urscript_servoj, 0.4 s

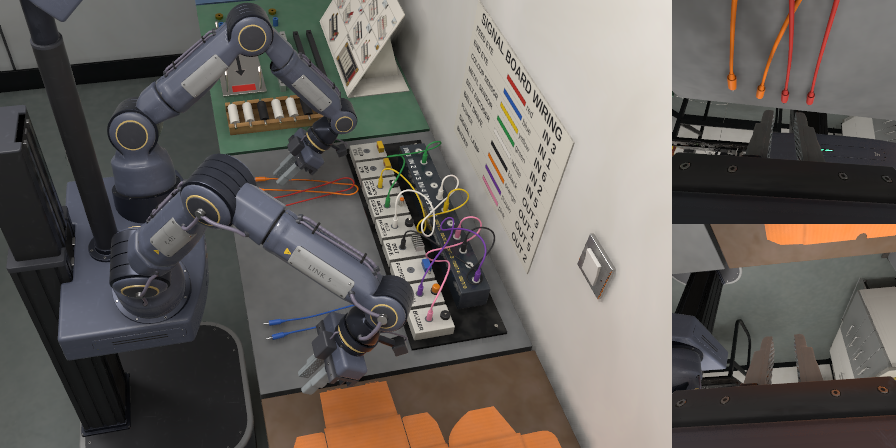R joints 6 28 -36 75 -20 97 -35, 328 -496 250, -57 0 -82, 1 -100 0, 22. L joints -7 54 -13 86 -4 84 10, 384 190 73, -69 -6 -72, 9 -100 0, 22. Torso joints 521. Base. Camera 213 -1123 1328, 16 66 -73, 98 -21 3
servoj([0.1095, 0.4905, -0.6217, 1.3108, -0.3509, 1.6956, -0.6047]) # right
rq_move(205) # right
servoj([-0.1145, 0.9447, -0.2262, 1.4971, -0.0717, 1.4685, 0.1678]) # left
rq_move(205) # left
set_torso([0.521])
set_base([0.000, 0.000, 0.0000])

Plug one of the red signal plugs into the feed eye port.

servoj([-0.1125, 0.9479, -0.2254, 1.5376, -0.0674, 1.4429, 0.1723]) # left
set_base([0.000, 0.000, -0.0001])
